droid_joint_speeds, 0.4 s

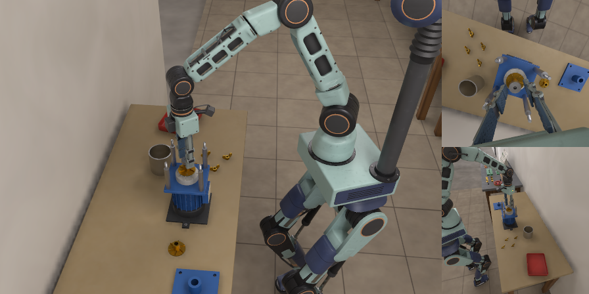R joints 34 24 31 104 -15 56 171, 490 -72 240, -1 -1 -100, -23 97 0, 43. Torso joints 357. Base. Camera 649 969 1212, -19 -72 -66, -97 25 0

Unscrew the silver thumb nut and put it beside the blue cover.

[0.00, 0.00, 0.00, 0.00, 0.00, 0.00, 0.01, 0.91, 0.000, 0.000, 0.000, 0.000]
